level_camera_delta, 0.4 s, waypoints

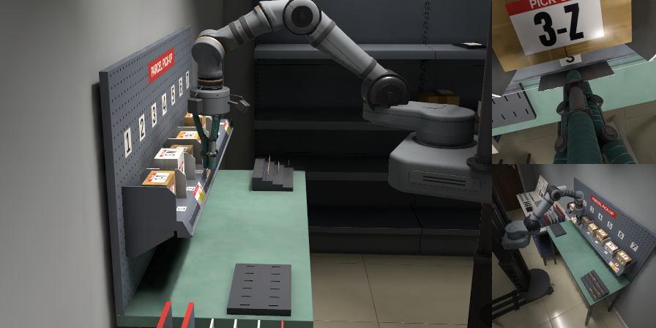R -96 484 1626, -2 100 0, -44 -1 90, 4. Camera 706, 0 29 96, 100 1 0

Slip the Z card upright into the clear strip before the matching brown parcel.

R501500501500500500526
